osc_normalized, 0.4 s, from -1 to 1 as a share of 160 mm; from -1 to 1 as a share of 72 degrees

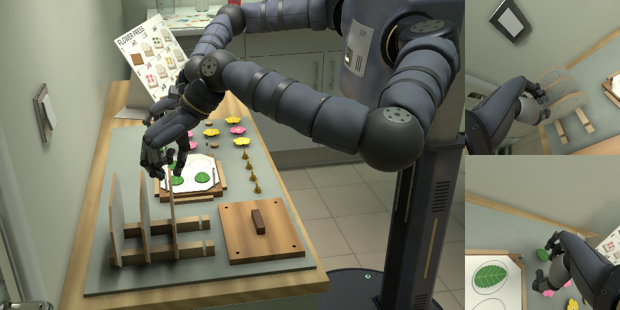R 588 -139 72, 0 0 -100, 85 -53 0, 30, tips 16 16 107, 16 78 107, 6 44 74, -10 40 66, -21 39 59. L 591 252 182, 0 0 -100, -100 2 0, 15, tips 15 -32 125, 24 -61 125, 7 -62 126, -10 -40 66, -22 -39 60. Base. Camera 594 1087 635, -13 -88 -46, -99 17 -3

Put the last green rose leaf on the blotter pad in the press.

[0.120, -0.266, -0.176, -0.002, -0.002, -0.101, 0.38, 0.000, 0.000, 0.000, 0.000, 0.000, 0.000, 0.000, 0.000, 0.000, 0.000, 0.000, 0.000, 0.000, 0.000, 0.000, 0.000, 0.000, 0.000, 0.000, 0.000, 0.000, 0.69, 0.000, 0.000, 0.000, 0.000, 0.000, 0.000, 0.000, 0.000, 0.000, 0.000, 0.000, 0.000, 0.000, 0.000, 0.000, 0.000, 0.000, 0.000]
